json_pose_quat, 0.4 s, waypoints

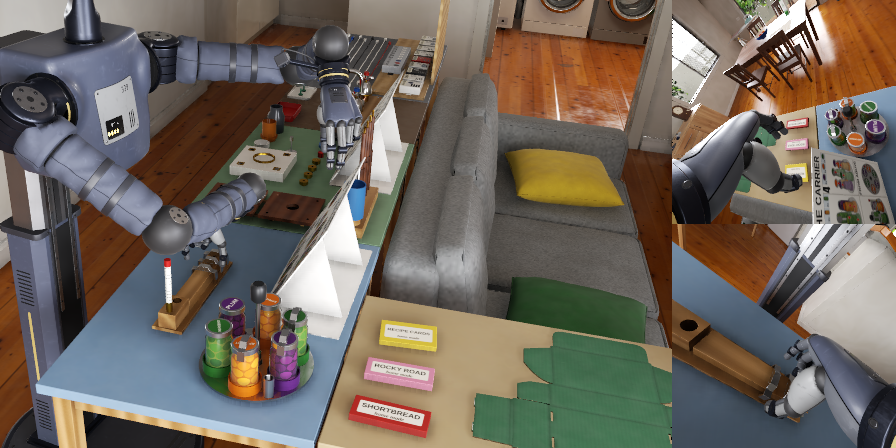R 252 112 66, 0 -1 -100, -99 -13 0, 49, tips 15 3 124, 15 91 125, 7 43 75, -10 41 66, -21 39 60. L 562 75 414, 0 0 -100, -58 82 0, 66, tips 15 -6 124, 24 -87 125, 6 -88 125, -10 -40 66, -21 -39 60. Base. Camera 1057 -1274 1034, -29 83 -48, 93 36 7
{"right": {"position": [0.252, 0.112, 0.066], "rotation": [0.003, 0.751, -0.660, 0.001], "gripper": 0.049, "thumb": [0.015, 0.003, 0.124], "index": [0.015, 0.091, 0.125], "middle": [0.007, 0.043, 0.075], "ring": [-0.010, 0.041, 0.066], "little": [-0.021, 0.039, 0.060]}, "left": {"position": [0.562, 0.075, 0.414], "rotation": [0.000, 0.304, -0.953, 0.002], "gripper": 0.066, "thumb": [0.015, -0.006, 0.124], "index": [0.024, -0.087, 0.125], "middle": [0.006, -0.088, 0.125], "ring": [-0.010, -0.040, 0.066], "little": [-0.021, -0.039, 0.060]}, "base": [0.000, 0.000, 0.000]}

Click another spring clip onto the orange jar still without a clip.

{"right": {"position": [0.252, 0.112, 0.037], "gripper": 0.038, "thumb": [0.015, 0.011, 0.124], "index": [0.015, 0.081, 0.125], "middle": [0.007, 0.043, 0.074], "ring": [-0.010, 0.040, 0.065], "little": [-0.021, 0.039, 0.059]}, "left": {"index": [0.023, -0.087, 0.125], "ring": [-0.010, -0.040, 0.065]}}
